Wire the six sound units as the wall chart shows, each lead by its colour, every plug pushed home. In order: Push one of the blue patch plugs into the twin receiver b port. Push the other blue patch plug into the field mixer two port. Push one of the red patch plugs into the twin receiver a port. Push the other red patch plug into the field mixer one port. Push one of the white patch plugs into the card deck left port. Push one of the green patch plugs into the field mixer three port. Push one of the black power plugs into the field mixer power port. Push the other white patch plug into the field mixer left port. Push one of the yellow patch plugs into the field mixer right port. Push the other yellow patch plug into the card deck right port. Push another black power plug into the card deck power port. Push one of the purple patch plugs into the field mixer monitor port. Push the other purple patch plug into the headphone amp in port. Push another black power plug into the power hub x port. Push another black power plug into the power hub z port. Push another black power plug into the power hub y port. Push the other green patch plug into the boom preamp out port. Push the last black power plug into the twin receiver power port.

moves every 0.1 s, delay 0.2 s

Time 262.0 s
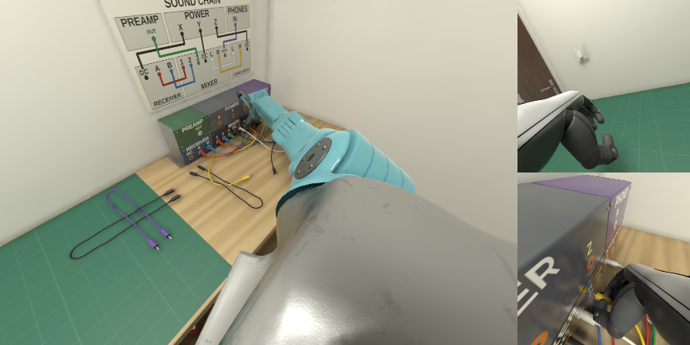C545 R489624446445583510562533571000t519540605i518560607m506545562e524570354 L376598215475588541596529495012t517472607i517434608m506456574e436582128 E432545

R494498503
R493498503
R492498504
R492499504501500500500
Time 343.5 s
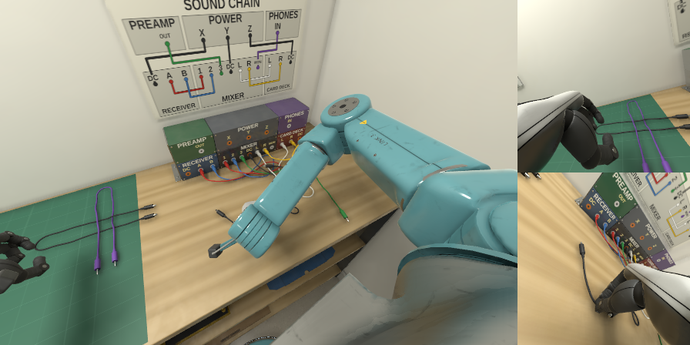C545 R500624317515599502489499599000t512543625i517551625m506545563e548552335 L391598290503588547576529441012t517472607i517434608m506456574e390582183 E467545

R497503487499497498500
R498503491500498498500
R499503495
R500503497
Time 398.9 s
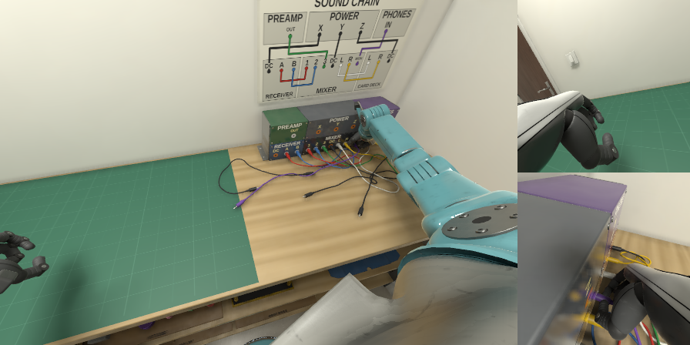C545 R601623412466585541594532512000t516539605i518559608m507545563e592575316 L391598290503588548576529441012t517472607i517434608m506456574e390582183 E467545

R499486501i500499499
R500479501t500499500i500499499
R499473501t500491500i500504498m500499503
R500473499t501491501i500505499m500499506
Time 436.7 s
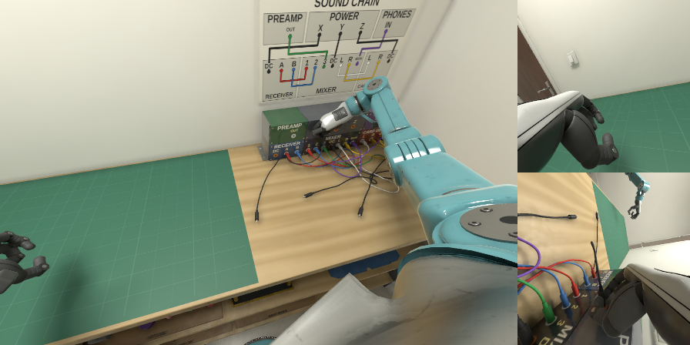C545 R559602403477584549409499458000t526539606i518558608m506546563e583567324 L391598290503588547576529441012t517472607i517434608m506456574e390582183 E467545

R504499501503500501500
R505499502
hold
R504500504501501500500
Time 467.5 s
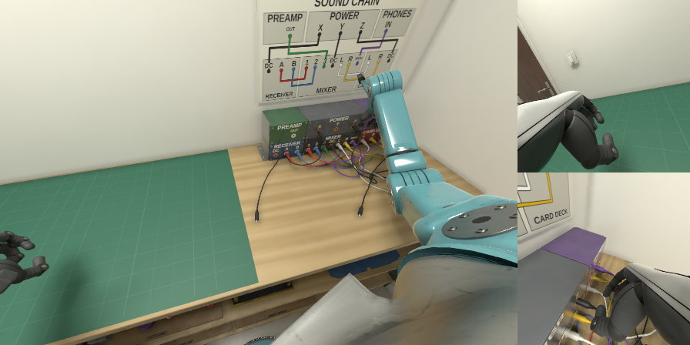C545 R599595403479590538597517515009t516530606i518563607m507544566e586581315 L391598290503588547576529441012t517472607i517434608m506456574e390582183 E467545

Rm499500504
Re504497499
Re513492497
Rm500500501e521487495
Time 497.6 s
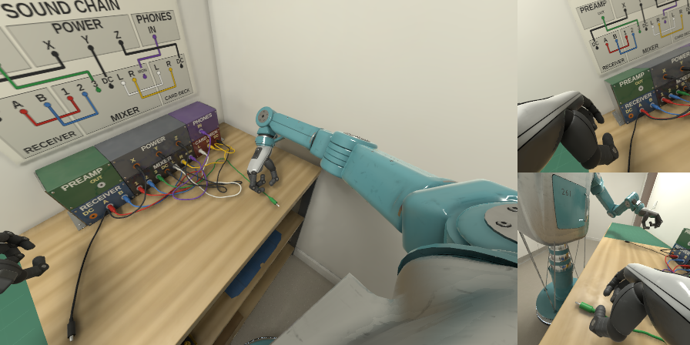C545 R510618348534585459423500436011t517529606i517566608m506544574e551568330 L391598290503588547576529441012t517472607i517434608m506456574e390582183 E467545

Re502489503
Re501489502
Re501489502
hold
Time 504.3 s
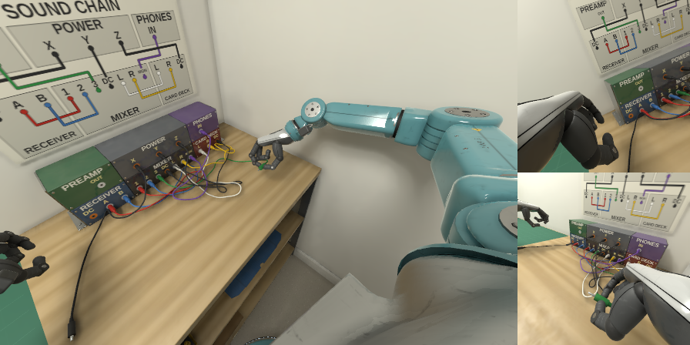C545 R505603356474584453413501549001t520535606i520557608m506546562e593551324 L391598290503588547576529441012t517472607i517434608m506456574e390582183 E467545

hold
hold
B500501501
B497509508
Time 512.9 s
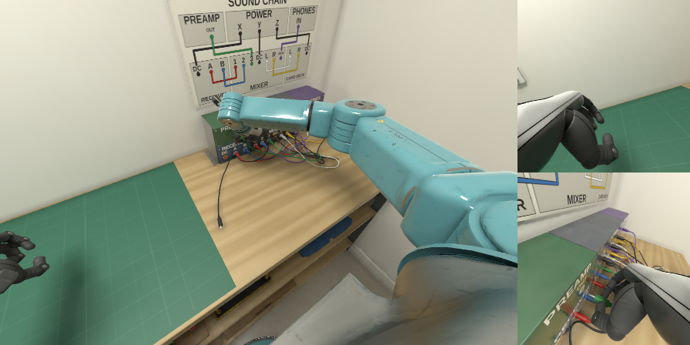C545 R489604392464589527583517553001t519535607i520556608m506545562e551553335 L391598290503588547576529441012t517472607i517434608m506456574e390582183 E467545

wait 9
R500500503
R500501505t502510495i501492495
R498501505
R497500505
R498500504
R498500503
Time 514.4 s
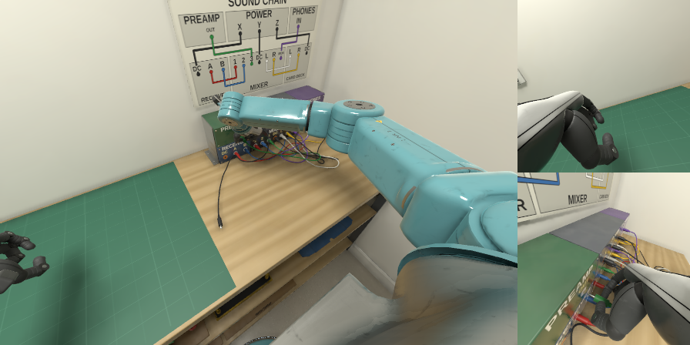C545 R489604393464589527583518553001t519535607i520556608m506545562e550553335 L391598290503588547576529441012t517472607i517434608m506456574e390582183 E467545

R498500502
R498499502
R498499502
R498499502
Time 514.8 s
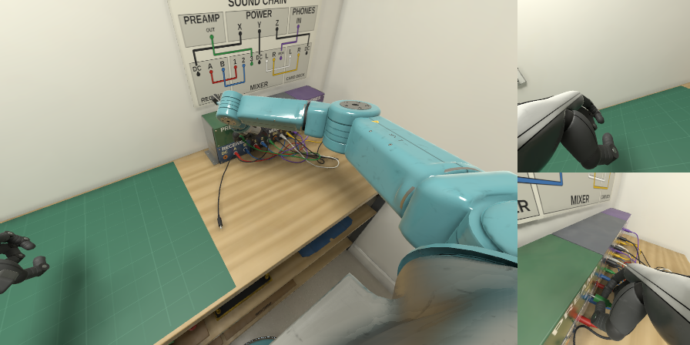C545 R488604395464589527583517553001t519535607i520556608m506545562e548553335 L391598290503588547576529441012t517472607i517434608m506456574e390582183 E467545

R499498501
R499498501i501490495
Rt502512494i502489493
Rt502514493i502487492
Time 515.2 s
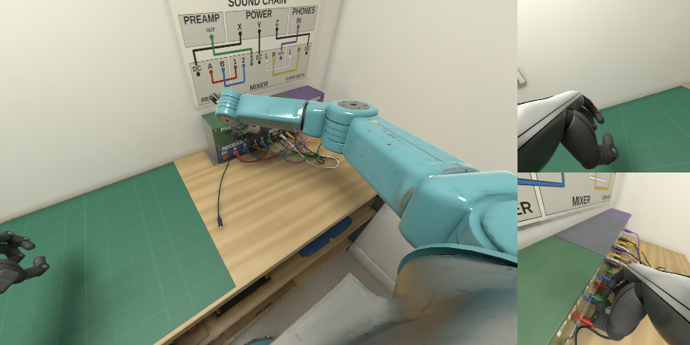C545 R487604395464589527583517553001t519535606i520556608m506545562e547553335 L391598290503588547576529441012t517472607i517434608m506456574e390582183 E467545

Rt502516491i500484489
Rt503517490i500482486
Ri503484489
Rt502512494i502488492m500500499
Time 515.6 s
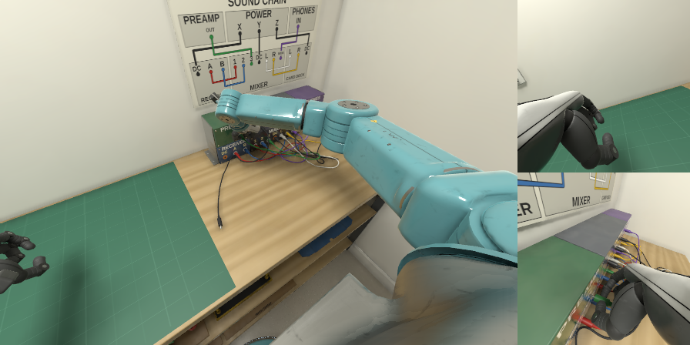C545 R487604395464589527583518553000t519536606i521557608m506545562e547552335 L391598290503588547576529441012t517472607i517434608m506456574e390582183 E467545

Rt502508496i502491495
R499500501499502499500t502513493i503487491m500500501
R496500502499505499500t503520488i504480486
R495499504499506500500t503523485i505479484
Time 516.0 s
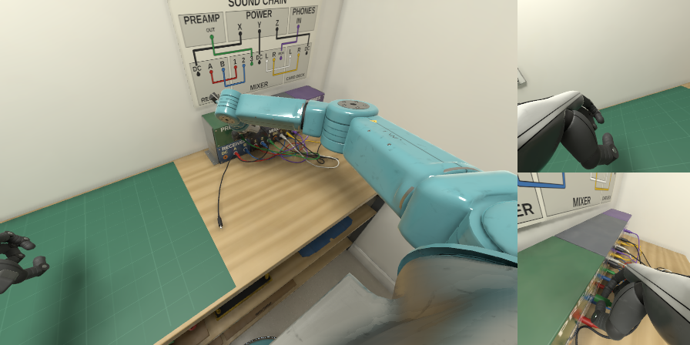C545 R487604395464589527583517553000t520536606i520557608m506545562e547553335 L391598290503588547576529441012t517472607i517434608m506456574e390582183 E467545

R496499504499506500500t504525483i506477482
R496500504t504527480i507475478
R496499504500502500500i507475479
R496499506
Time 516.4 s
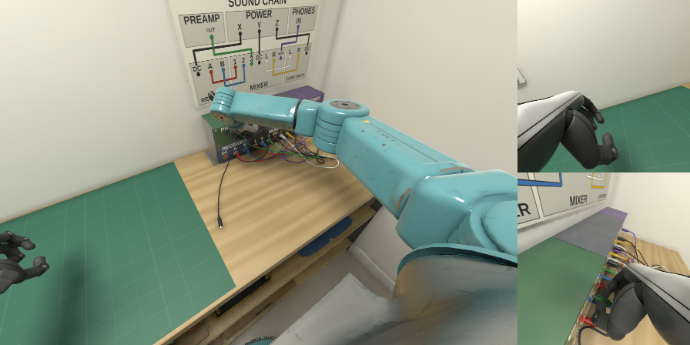C545 R486604396467590528587518546000t519536606i519556608m506545563e542552334 L391598290503588547576529441012t517472607i517434608m506456574e390582183 E467545

R495499507t505527481
R495499507
R494500508t505526480
hold
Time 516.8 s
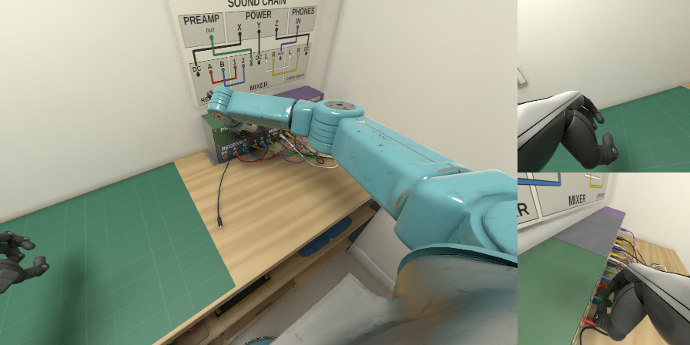C545 R485604397468590528588517544000t517537606i518557608m506546563e540552334 L391598290503588548576529441012t517472607i517434608m506456574e390582184 E467545

R495499506
R497499502
R500499500
R501500498
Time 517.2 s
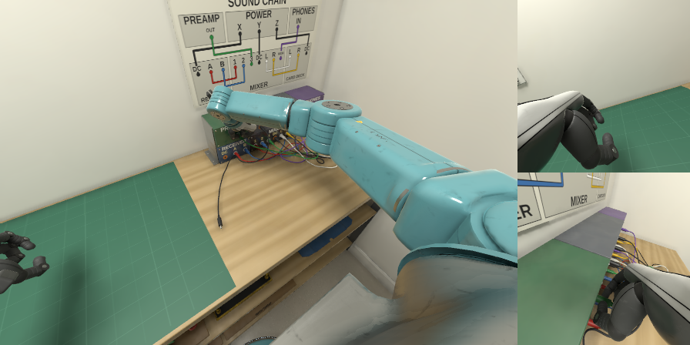C545 R485604398468590529588518544000t517537606i518557608m506546563e539552334 L391598290503588548576529441012t517472607i517434608m506456574e390582183 E467545

hold
hold
hold
Rt501515491i503485491
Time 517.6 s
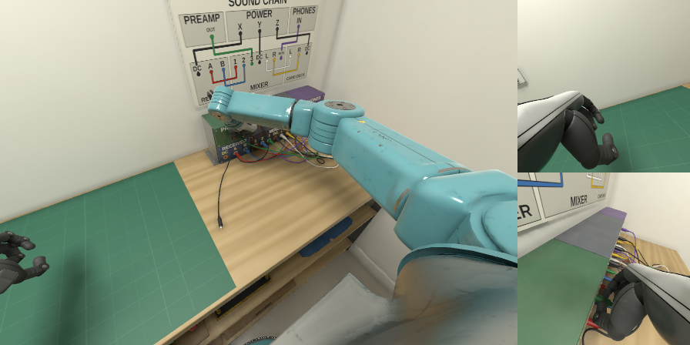C545 R485604398467590529588518545000t518537606i518557608m506546563e540552334 L391598290503588547576529441012t517472607i517434608m506456574e390582183 E467545

Rt499500500i500499500
R501497499t500499500i500501500
R503494497i500499500
R506489493t501500499i500500499
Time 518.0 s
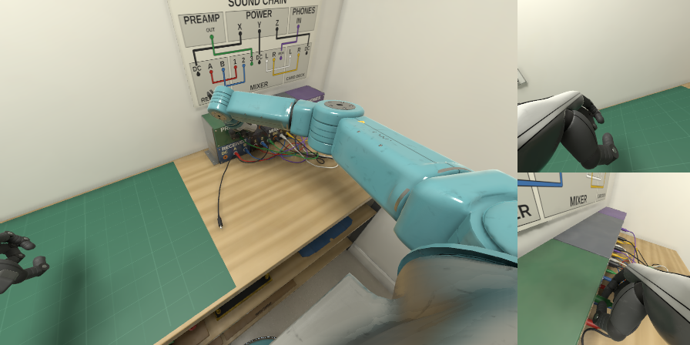C545 R485604398467590529588518545000t517536606i519557609m506546563e540552334 L391598290503588547576529441012t517472607i517434608m506456574e390582183 E467545

R509484490t500499499i500501499e515490504
R512481487t500493500i499508499m500499503
R514480484t500493502m500499505
R512487484499499499500t499495501m500500506
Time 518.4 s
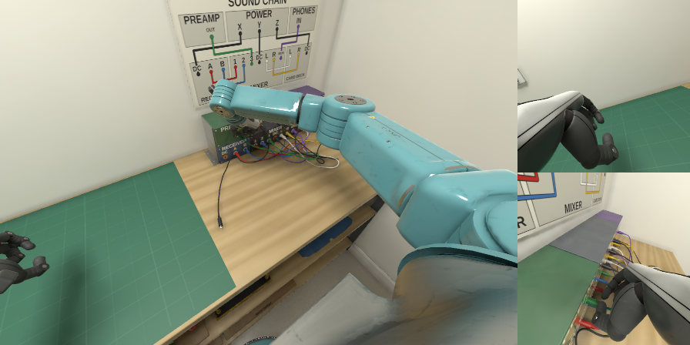C545 R488599395467590529588518545002t518535606i518558608m506546563e544550335 L391598290503588547576529441012t517472607i517434608m506456574e390582183 E467545

R508495486497497499500t500498500m500500506
R504499488494494498500m500499505
R502500489491490496500m500499504
R501501487488486495500
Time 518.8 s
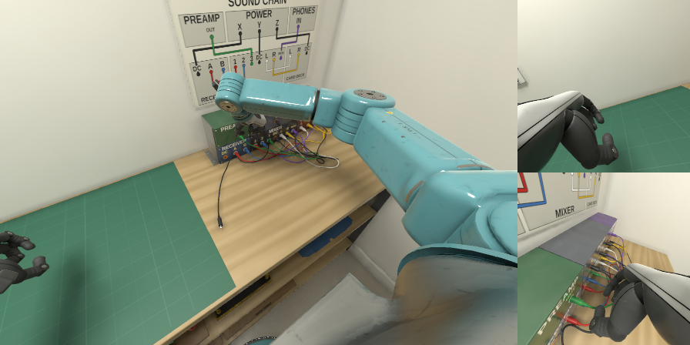C545 R493593388467591525586518547012t517528607i517566608m506544571e553548336 L391598290503588547576529441012t517472607i517434608m506456574e390582183 E467545

R500502485486483495500
R499502485486481495500m500500501
R498502486486481496500
R497503486486481497500
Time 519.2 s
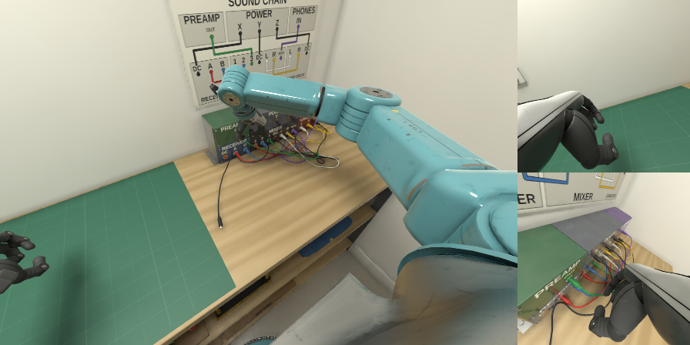C545 R493594381471596502576522562012t518528606i517566608m506544574e555547336 L391598290503588547576529441012t517472607i517434608m506456574e390582183 E467545

R496503486486480498500
R496504486486480498500e498497500
R496504486487480499500e498497500
R496504487487480500500
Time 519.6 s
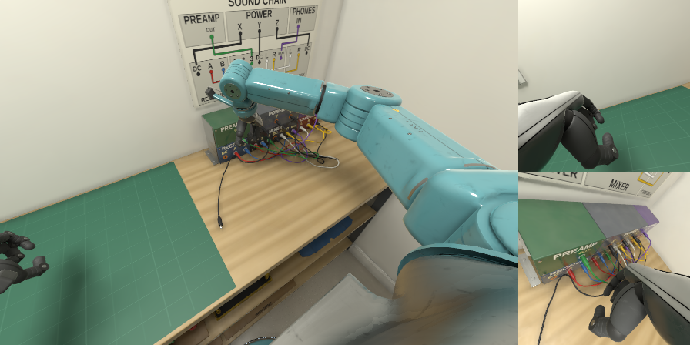C545 R492595373478594474556534575012t518528606i517566608m506543574e554546336 L391598290503588547576529441012t517472607i517434608m506456574e390582183 E467545

R495504487487480501500
R495505487488479502500
R495505487488479503500
R495505487488479504500
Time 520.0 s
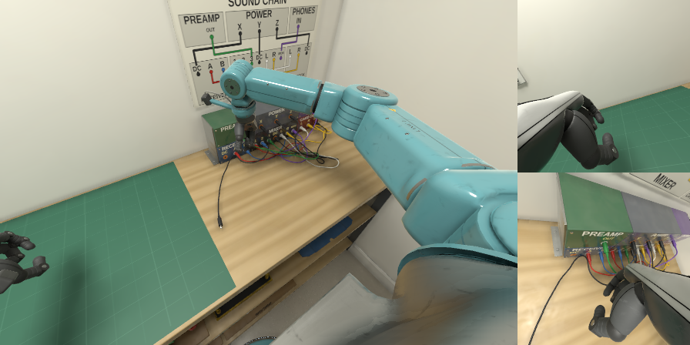C545 R490596368488588454536547581012t518528606i517566608m506543574e553546336 L391598290503588547576529441012t517472607i517434608m506456574e390582183 E467545

R494504487489479505500
R494505487490479506500
R493506487490480506500
R493506487490480507500
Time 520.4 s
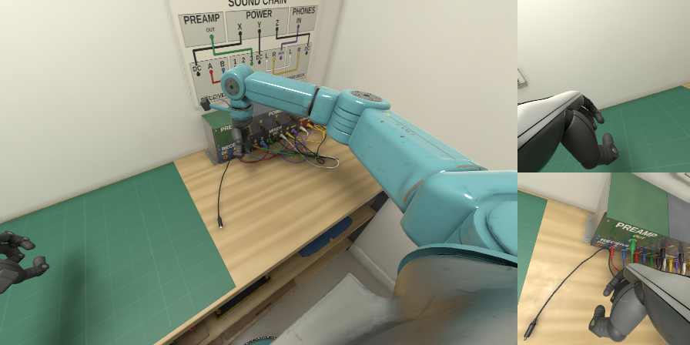C545 R488598360502577436503564577012t518528606i517566608m506543574e550548335 L391598290503588547576529441012t517472607i517434608m506456574e390582183 E467545

R494505487490480508500
R494505487490480509500
R493506488491480510500
R493507487492480511500
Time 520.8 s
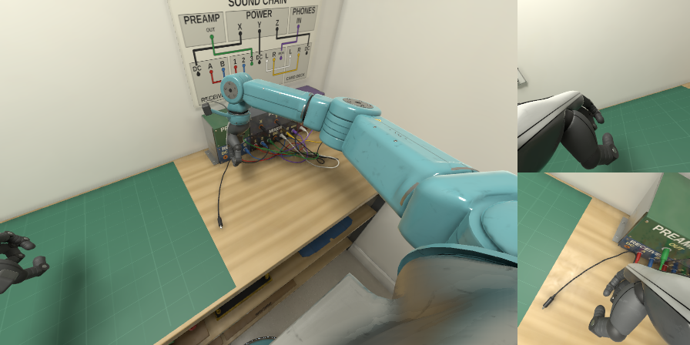C545 R486600355513569429477572565012t518528606i517566608m506543574e547552335 L391598290503588547576529441012t517472607i517434608m506456574e390582183 E467545

R493506487492480512500
R493506488492481512500
R493506487493482513500e493506499
R493507487493482514500
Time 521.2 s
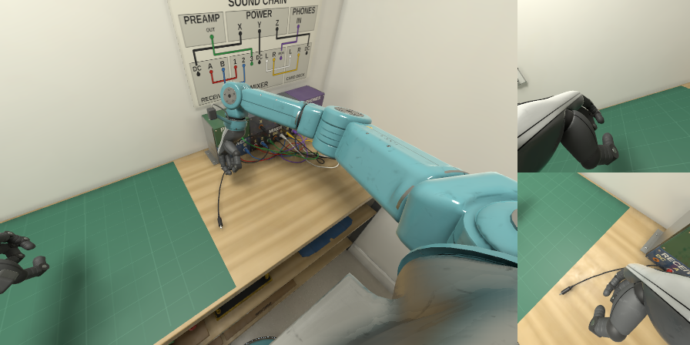C545 R483603349526562426445572542012t518528606i517566608m506543574e544556334 L391598290503588547576529441012t517472607i517434608m506456574e390582183 E467545

R493507488494482515500
R493507487494483516500
R493507487494484517500
R492507487495484517500
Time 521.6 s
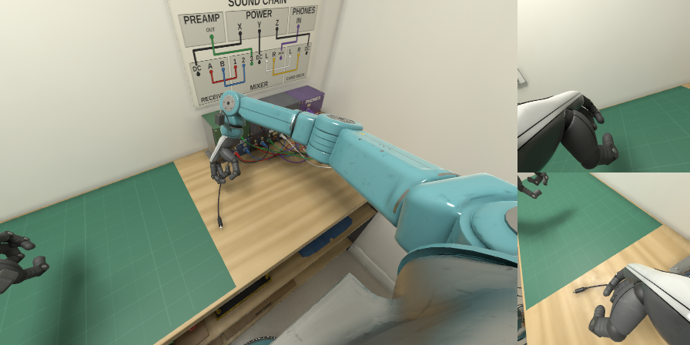C545 R480606344533562428422561517012t518528606i517566608m506543574e541559333 L391598290503588547576529441012t517472607i517434608m506456574e390582183 E467545

R492507488496485518500
R493508488496485519500
R493508487496486519500
R493509487497487519500
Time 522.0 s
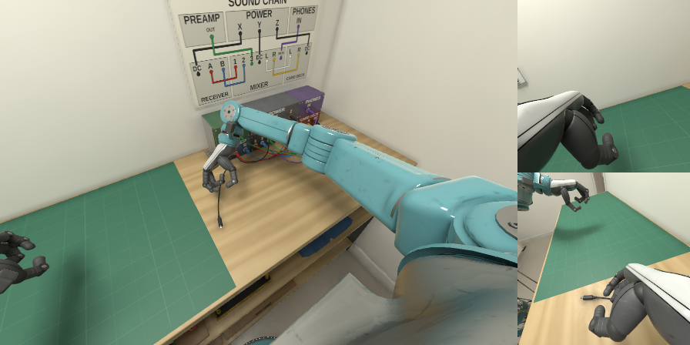C545 R477609338532566432408538493012t518528606i517566608m506543574e539564331 L391598290503588547576529441012t517472607i517434608m506456574e390582183 E467545

R493509488497488520500
R494509490498491517500
R495508492499493513500
R496509494499496508500
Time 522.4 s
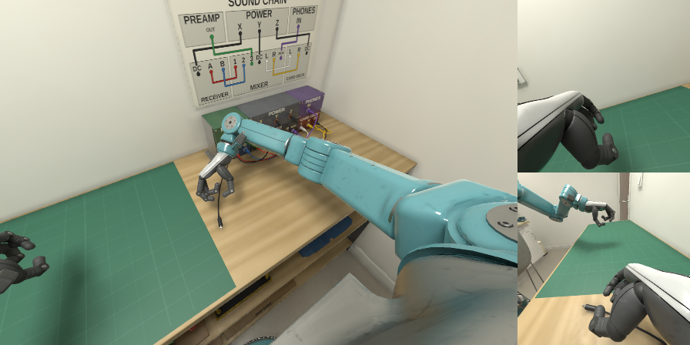C545 R474613333525571434404510474012t518528606i517566608m506543574e538570328 L391598290503588547576529441012t517472607i517434608m506456574e390582183 E467545

R497510495
R498507496
R499504498
hold
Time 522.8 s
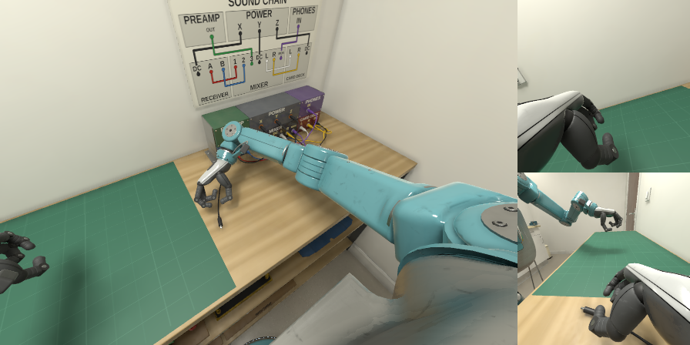C545 R472617330521573435405500469012t518528606i517566608m506543574e536573326 L391598290503588547576529441012t517472607i517434608m506456574e390582183 E467545

hold
hold
R503500494
R505502488501501500500
R507507483501502500500e524509500
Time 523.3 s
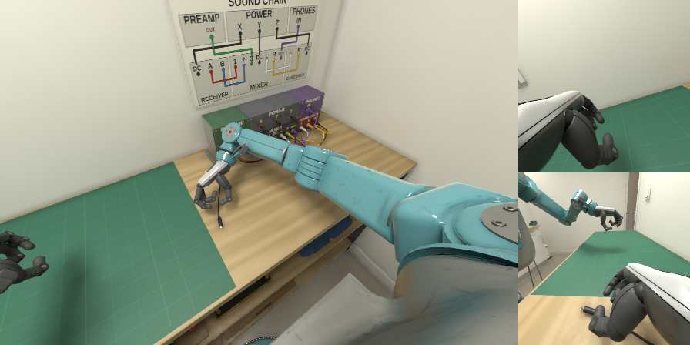C545 R472618330521573435405500469012t518528606i517566608m506543574e536574326 L391598290503588547576529441012t517472607i517434608m506456574e390582183 E467545

R507512483500502500500
R505515488500502501500
R502515495
R500513499
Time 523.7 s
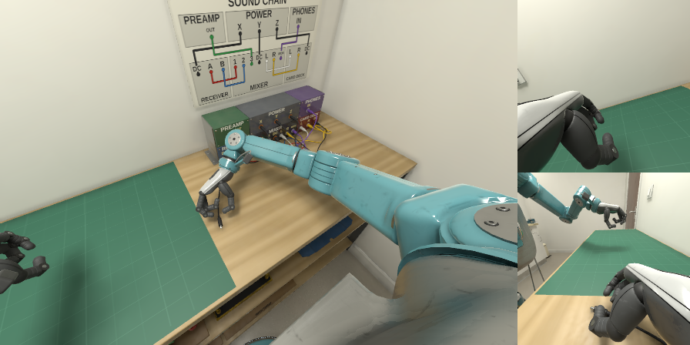C545 R474621324520573435404501471012t518528606i517566608m506543574e545578325 L391598290503588547576529441012t517472607i517434608m506456574e390582183 E467545

R500512501
R500509501
R500507501
R499506501
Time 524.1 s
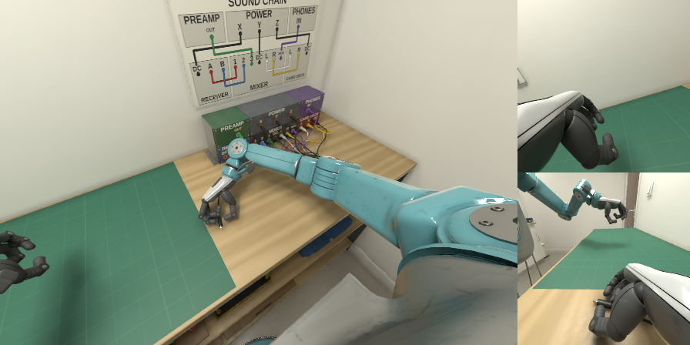C545 R475626323519573435404500472012t518528606i517566608m506543574e545580324 L391598290503588547576529441012t517472607i517434608m506456574e390582183 E467545

R500505500
R501504500
Rm500500502
Rm500500503
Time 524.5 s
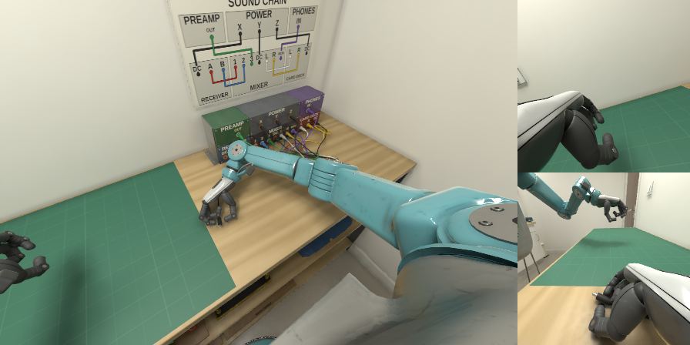C545 R474628323518574435404499472012t518528606i517566608m506543573e544581324 L391598290503588547576529441012t517472607i517434608m506456574e390582183 E467545

Rt500503500i500497500
Rt500505500i501495500m500500502
hold
Ri501495500
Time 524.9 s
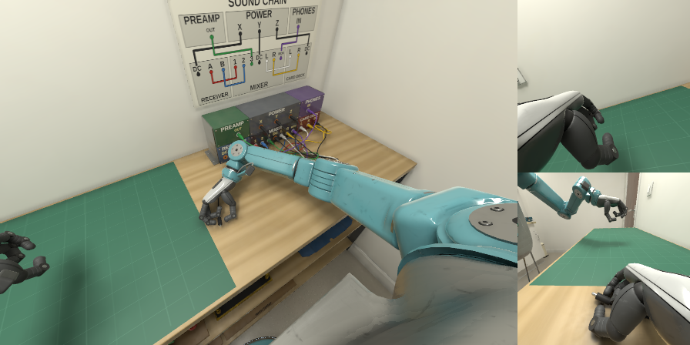C545 R474628323518574435404499472011t518529606i517566608m507543573e544581324 L391598290503588547576529441012t517472607i517434608m506456574e390582183 E467545

Ri500495500
Rt500501500i499500500
R501503499t500502500
Rt500503500i500502500
